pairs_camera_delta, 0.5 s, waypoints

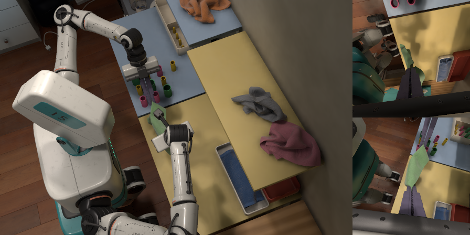R -30 73 1353, -13 8 99, 87 -46 16, 2. L -95 -63 1472, 24 81 53, 94 -33 8, 3. Base. Camera 1515, -9 -47 -88

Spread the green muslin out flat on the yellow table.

R: position x=-4 y=+8 z=+15 rotation rx=+0.8 ry=+3.8 rz=+7.1 grip=-2 | L: position x=-10 y=-19 z=-6 rotation rx=+5.5 ry=-2.7 rz=-1.0 grip=+2 | base forward=+0 left=+0 turn_left=+0.0
